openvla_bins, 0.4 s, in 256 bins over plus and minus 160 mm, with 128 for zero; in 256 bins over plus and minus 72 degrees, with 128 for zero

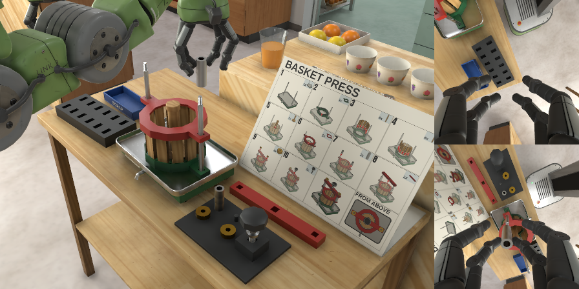R -27 -163 889, 0 81 58, -95 19 -27, 53, tips 19 -35 146, 18 34 147, -18 16 150, -18 -16 150. L -416 -283 1148, -1 82 58, -95 18 -27, 53, tips 18 34 147, 18 -34 147, -18 -18 147, -18 19 147. Base. Camera 728, 1 -81 -58

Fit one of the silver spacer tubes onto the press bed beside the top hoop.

126 140 142 128 127 127 108 128 128 128 128 128 128 128 128 128 128 128 128 128 128 128 128 128 128 107 128 128 128 128 128 128 128 128 128 128 128 128 128 128 128
